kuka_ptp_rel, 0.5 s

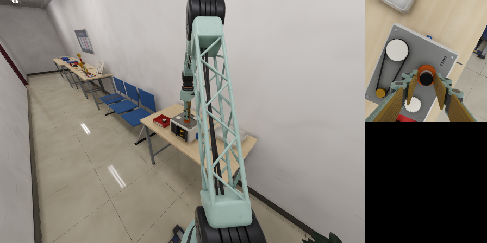R joints 42 41 91 0 48 -59, 658 -557 230, 0 0 -100, -30 95 0, 40. Torso joints 158. Camera 41 146 806, 57 -60 -56, -72 -69 0

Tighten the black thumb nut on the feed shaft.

PTP_REL {A1 -0.12, A2 0.01, A3 0.00, A4 -0.35, A5 -0.03, A6 -43.17}
